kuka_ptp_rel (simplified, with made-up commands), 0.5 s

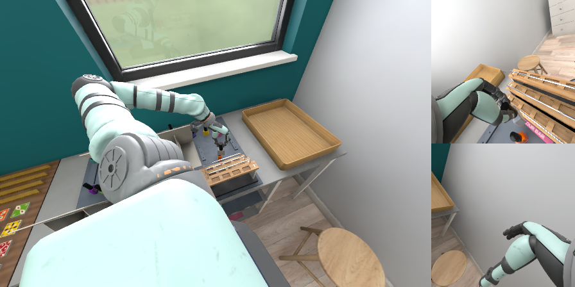R joints 117 73 -75 100 -120 102 -158, 494 -199 558, 0 0 -100, 100 0 0, 81, tips 13 -10 103, 18 89 104, 3 90 105. L joints -53 85 27 119 124 -44 -23, 265 422 188, -12 -14 -98, -86 50 3, 12, tips 13 -26 105, 18 -50 105, 4 -51 105. Torso joints 309. Base. Head 60 48. Camera 62 70 675, 29 58 -76, 86 -50 -5

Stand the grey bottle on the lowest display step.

R: PTP_REL {A1 0.44, A2 0.06, A3 0.02, A4 -0.04, A5 0.04, A6 0.37, A7 -0.19}
L: PTP_REL {A1 11.75, A2 -1.14, A3 -18.06, A4 7.03, A5 -47.12, A6 10.96, A7 49.75}
L: GRIP(0.0)
SET_torso({t1 -1.9})
